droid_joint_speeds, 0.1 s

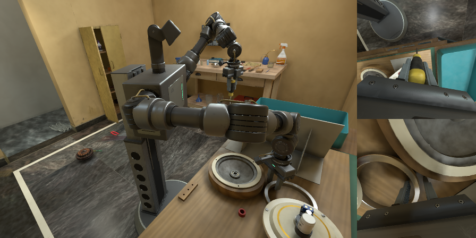R joints 99 15 -118 80 -67 12 122, 590 -170 28, 0 -1 -100, -55 84 -1, 34. L joints 149 37 -123 132 -64 38 136, 380 255 287, 0 0 -100, 71 71 0, 29. Torso joints 690. Base. Camera 410 -756 634, -31 82 -48, 95 31 -7

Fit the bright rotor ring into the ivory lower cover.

[0.00, 0.00, 0.00, -0.01, -0.01, 0.01, -0.01, 1.00, 0.00, 0.00, 0.00, 0.00, 0.00, 0.00, 0.00, 1.00, 0.000, 0.000, 0.000, 0.00]
